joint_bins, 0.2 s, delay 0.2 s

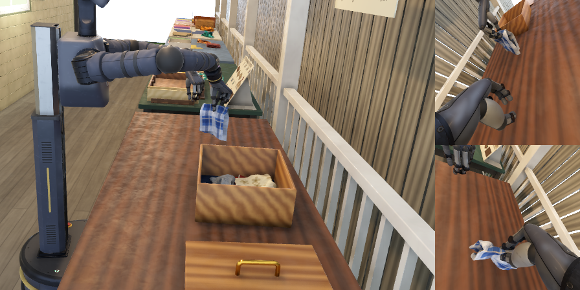R joints 106 34 -107 93 92 -53 21, 585 -83 193, -10 -7 -99, 77 63 -12, 0, tips 14 36 126, 26 48 125, 7 51 127, -10 43 56, -22 42 51. L joints 82 63 -83 100 105 -59 -33, 529 242 154, 0 0 -100, -44 90 0, 23, tips 15 -28 124, 24 -66 125, 6 -65 125, -10 -40 66, -22 -39 60. Torso joints 647. Base. Camera 192 -1923 686, 21 92 -33, 98 -19 8

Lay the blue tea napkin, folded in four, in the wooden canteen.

132 128 123 128 121 122 154 0 128 128 128 128 128 128 128 128 128 128 128 128 128 128 128 128 128 128 128 128 128 128 62 128 128 128 128 128 128 128 128 128 128 128 128 128 128 128 128 128 128 128
